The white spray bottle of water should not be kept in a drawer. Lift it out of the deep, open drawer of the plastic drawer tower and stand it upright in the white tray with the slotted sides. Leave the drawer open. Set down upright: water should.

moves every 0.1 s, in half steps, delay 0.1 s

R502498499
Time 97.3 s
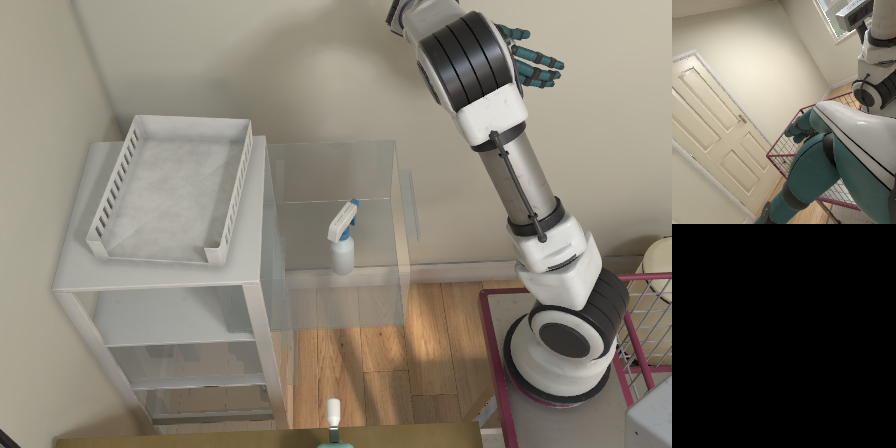C552 R584685494592531522527490404096t515488623i521606624m504606625r487607622e537635423

hold
R504500499504498501500
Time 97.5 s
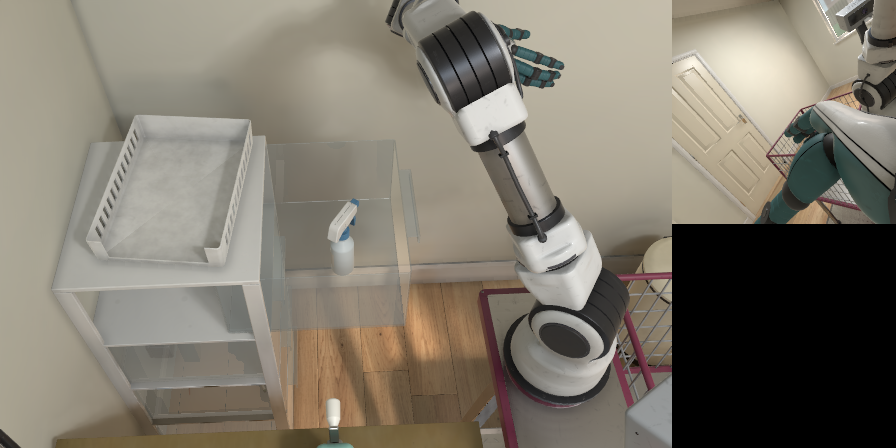C552 R584685494592531522527490404096t515488623i521606624m504606625r487607622e537635423

R508506502510496502500
R509514504516494502500
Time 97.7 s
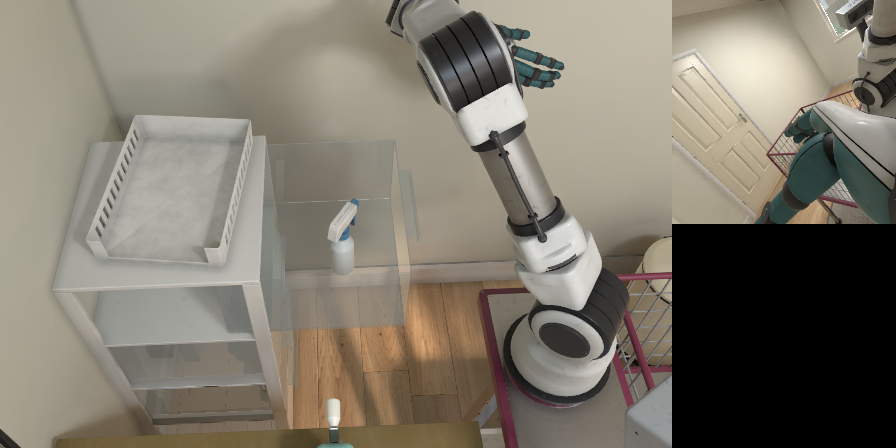C552 R585686494592531525528493404096t515488623i521606624m504606625r487607622e537635423

R510522509522494503500e510496502
R511528513528492505500e516492502
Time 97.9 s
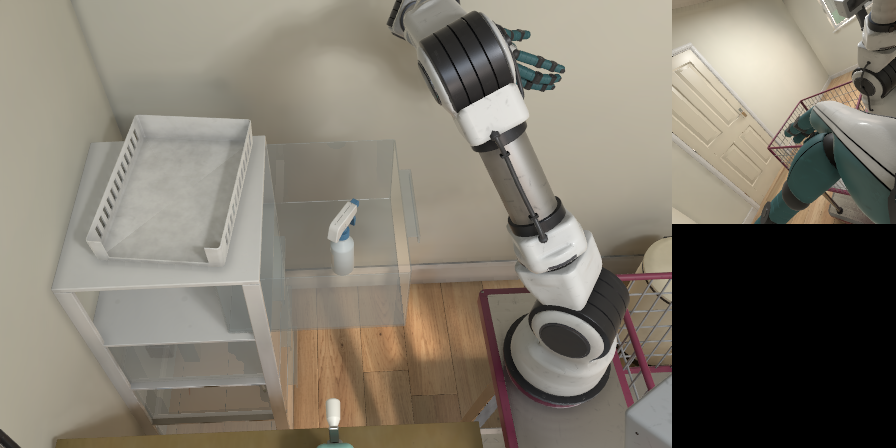C552 R585688496591530529530500405096t515488623i521606624m504606625r487607622e538634423

R513532515533490508500e520490501
R511540515541490510500e519488497
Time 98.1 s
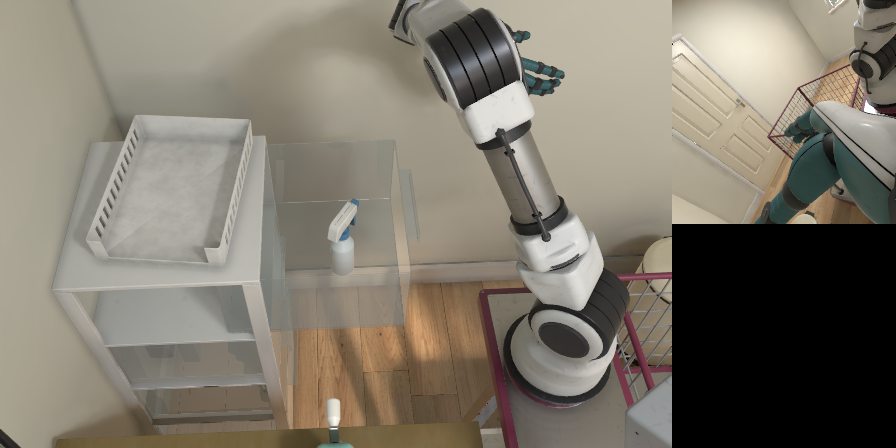C552 R586692498589528535533512406096t515488623i521606624m504606625r487607622e540633423

R508548516548490516500e522486495
R504554516551492519500e524486494
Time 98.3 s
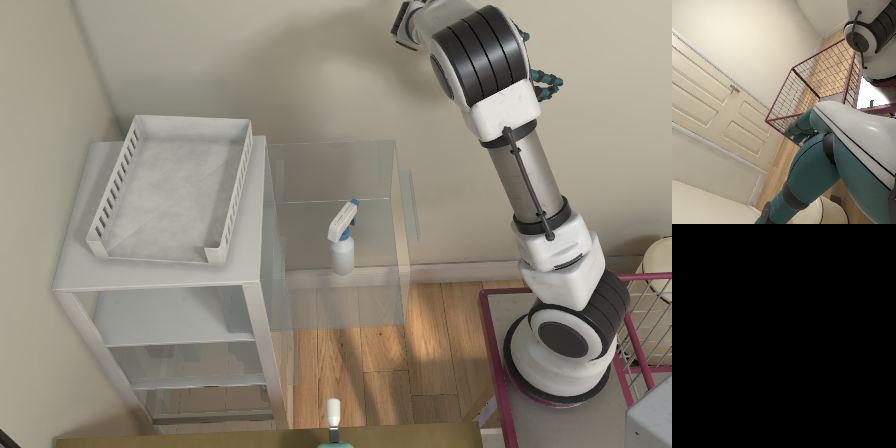C552 R587697500587525542535528411096t515488623i521606624m504606625r487607622e542632422

R499558514556494524500e527484492
R491562512559498529500e529482491
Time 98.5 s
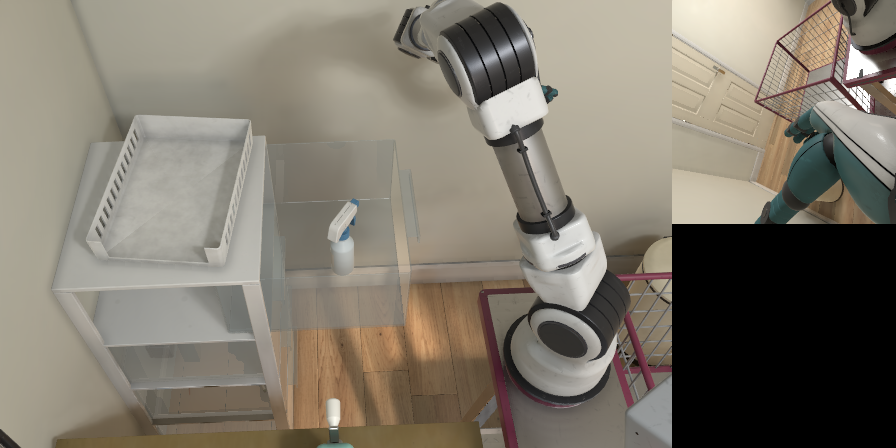C552 R587701501585522547535543417096t515488623i521606624m504606625r487607622e543631422

R483566510561500536500e531482489
R476568506562504542500e534480488
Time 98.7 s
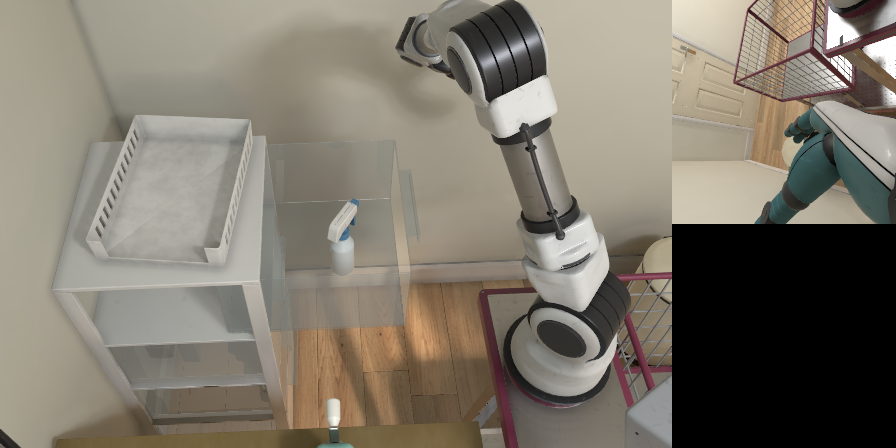C552 R585710504582520554528568432096t515488623i521606624m504606625r488607622e547629420

R465568502562510550500e536480486
R454570495562516558500e537480484
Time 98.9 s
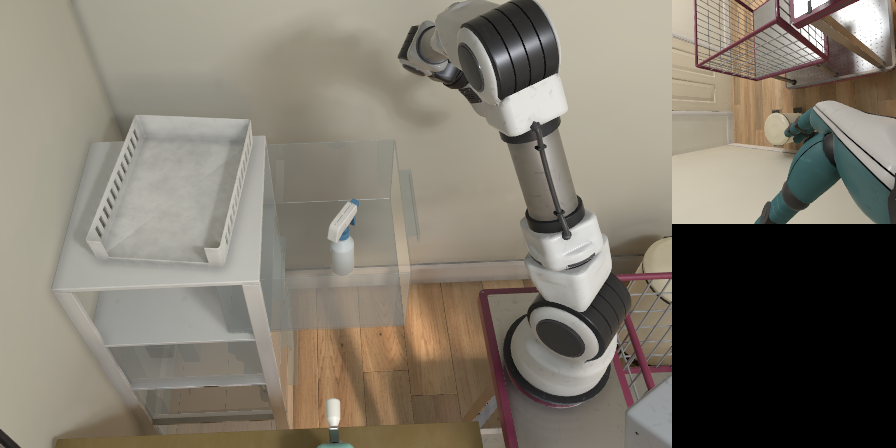C552 R581718504581520556514585449096t515488623i521606624m504606625r488607622e550627419

R445568491559520564500e537480482
R436564484552524566500e538482480
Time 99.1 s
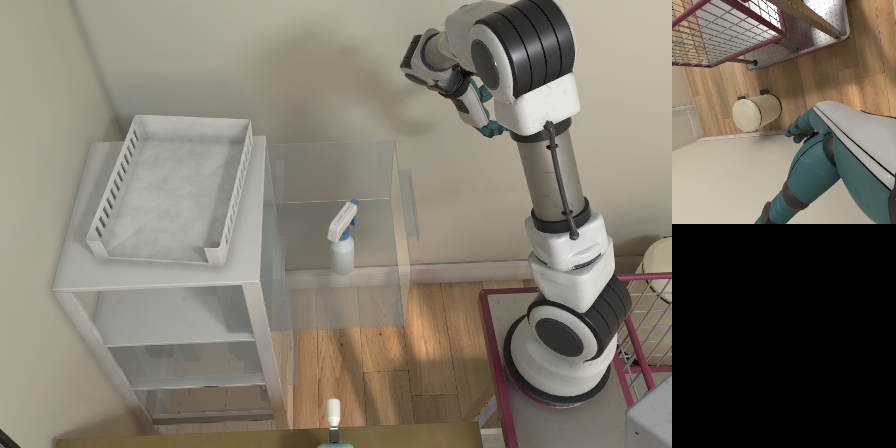C552 R575725504580525555492595469096t515488623i521606624m504606625r488607622e554625417

R427558480546528571500e538482480
R418550472539530575500e536482478
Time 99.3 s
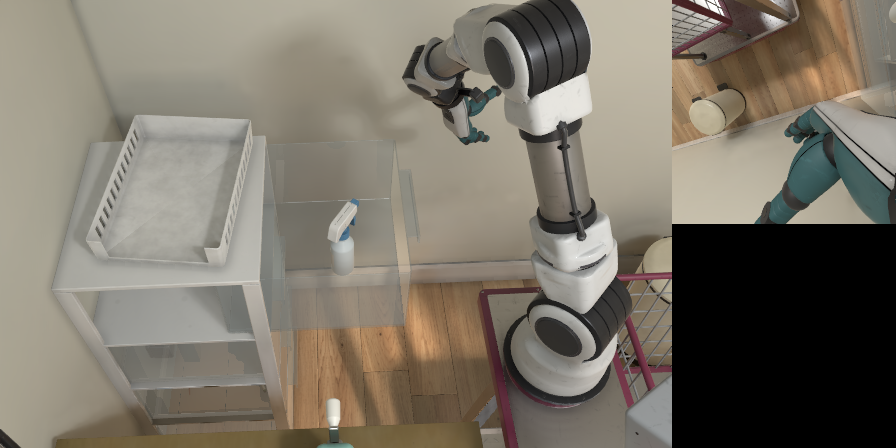C552 R570731502579532553473595483096t515488623i521606624m504606625r488607622e556624416

R412542466534532580500e537482476
R407532461526534580500e537484476
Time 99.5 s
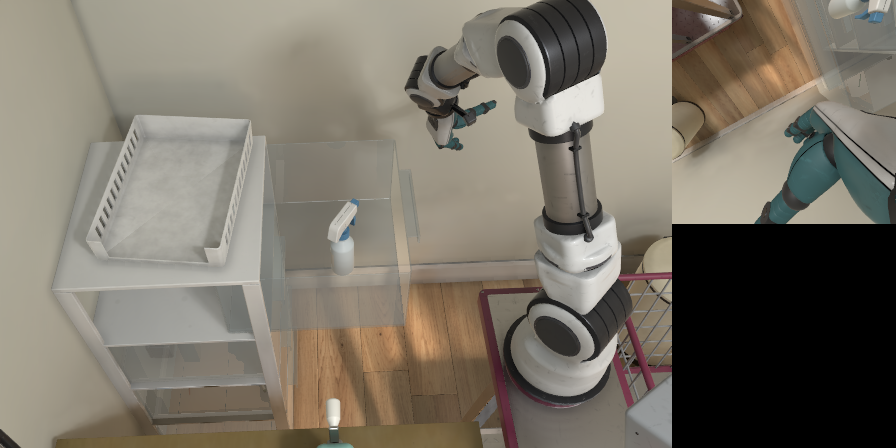C552 R558738499572549549442581505096t515488623i521606624m504606625r488607622e561621412

R406522456517534580500e534486478
R405512450509532580500e532488477
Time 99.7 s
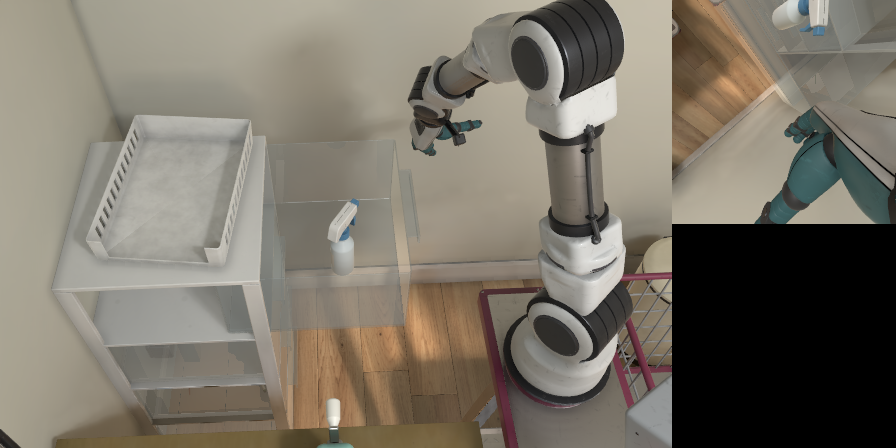C552 R547741494562564545423561519096t515488623i521606624m504606625r488607622e564620410

R408502447502530577500e530488477
R409494443496530575500
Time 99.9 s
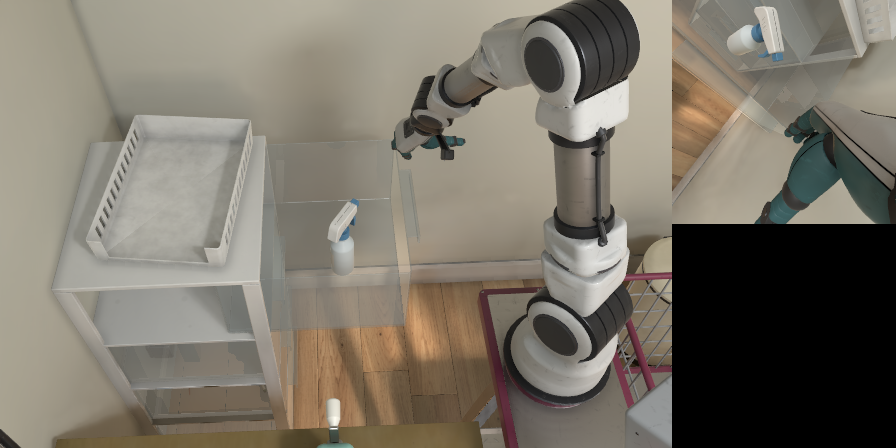C552 R537742489547578540412538529096t515488623i521606624m504606625r488607622e567619407

R415488442493528572500e526492480
R425482445488524565500e521492480
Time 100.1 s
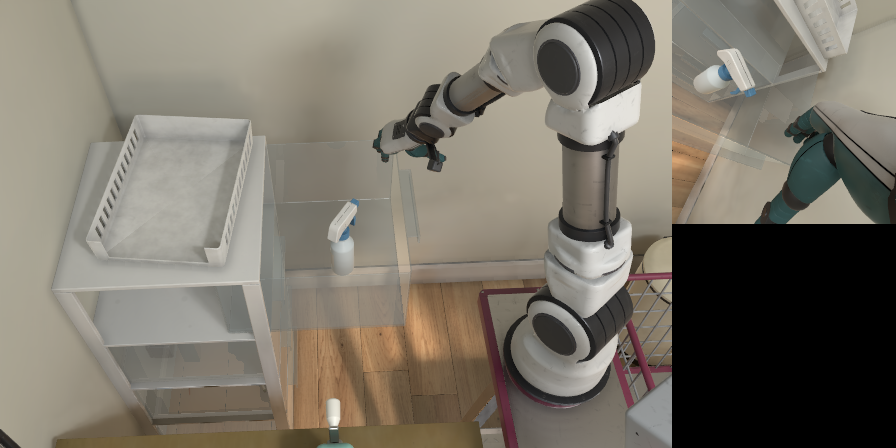C552 R527742484530589535409516538096t515488623i521606624m504606625r488607622e570618405

R432478442485520560500
R442474444483518553500
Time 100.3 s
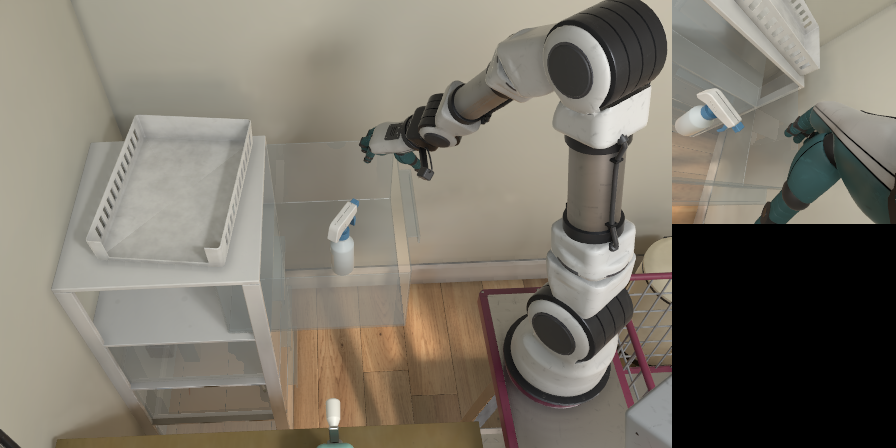C552 R519740478513595529410499544096t515488623i521606624m504606625r488607622e572617402

R452474451483514545500
R461474457484510539500
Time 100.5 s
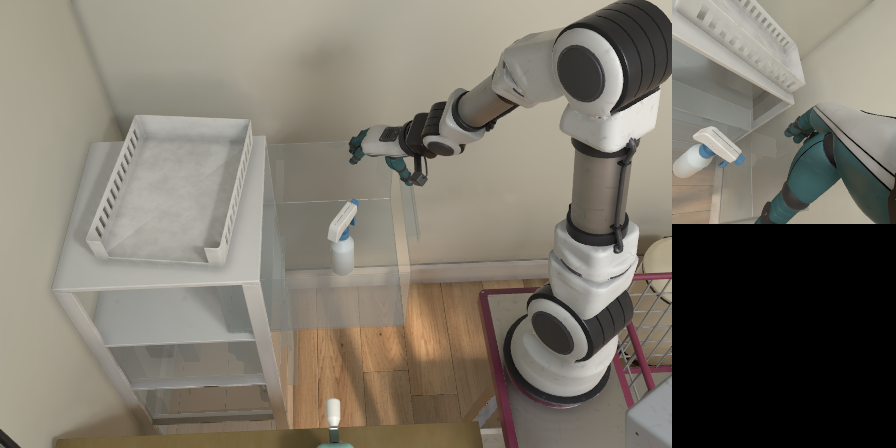C552 R513738473498597523414487549096t515488623i521606624m504606625r488607622e573616400

R470478464486508532500
R477480470488506526500
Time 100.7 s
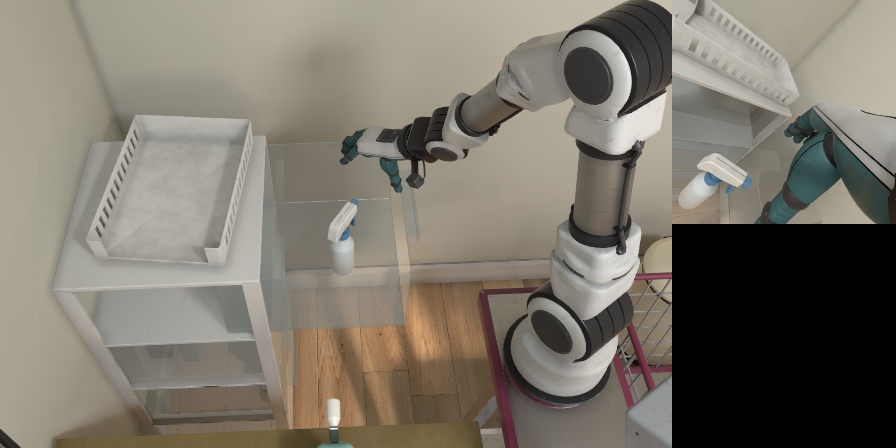C552 R509736469487597518418479553096t515488623i521606624m504606625r488607622e574616399

R484486480491504518500
R493490488495502511500
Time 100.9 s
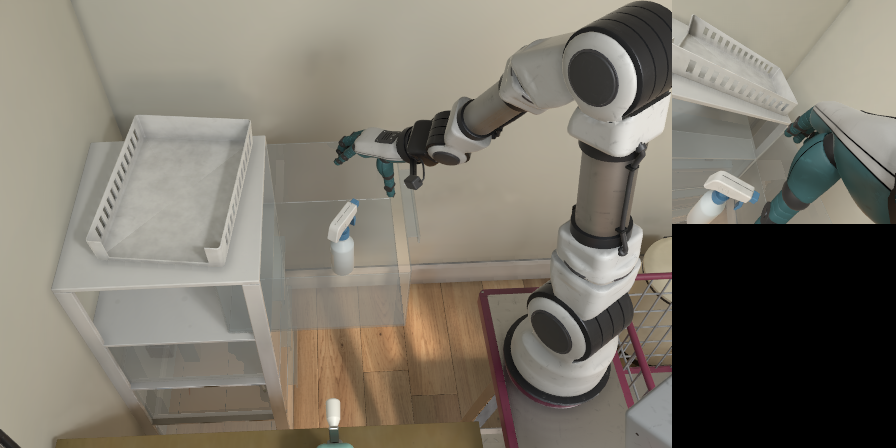C552 R507734467480597515420475555096t515488623i521606624m504606625r488607622e575616399

R498494493
hold
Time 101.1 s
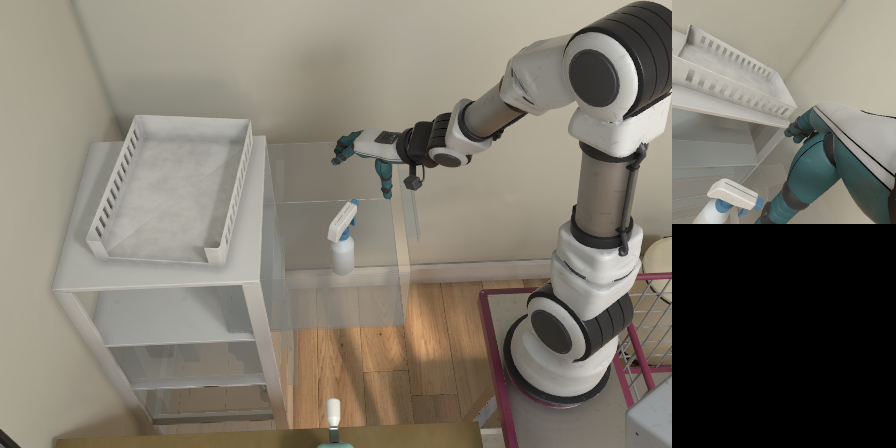C552 R506734466479597515421474555096t515488623i521606624m504606625r488607622e575616398

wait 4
R505494497
hold
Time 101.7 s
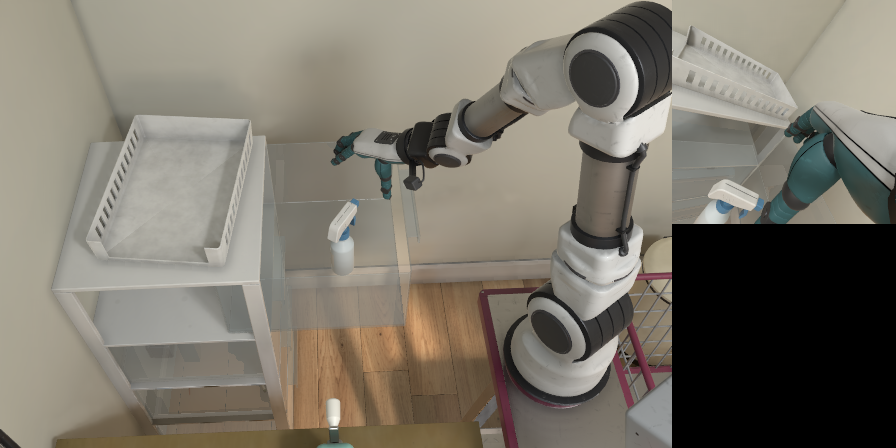C552 R506734466479597515421474555096t515488623i521606624m504606625r488607622e575616398

hold
hold
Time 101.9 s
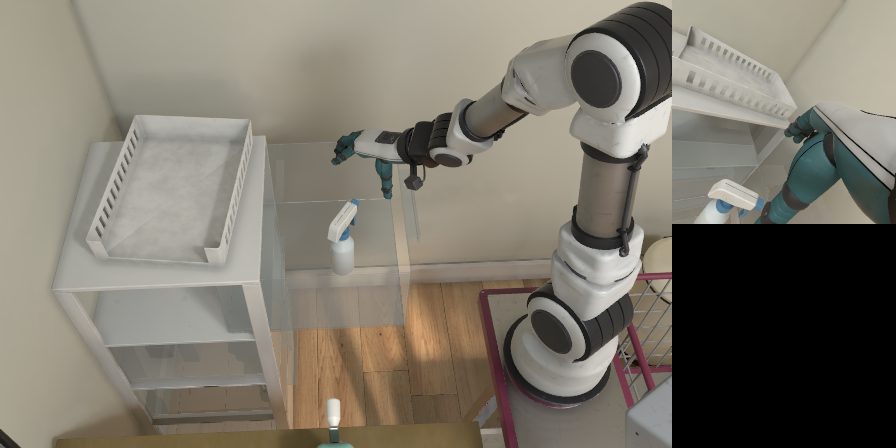C552 R506733466479597515421474555096t515488623i521606624m504606625r488607622e575616398

R499506498t500510501i500490501m500489500r500489500
R494518499502500500500t500512501i500488501m500488500r500488500
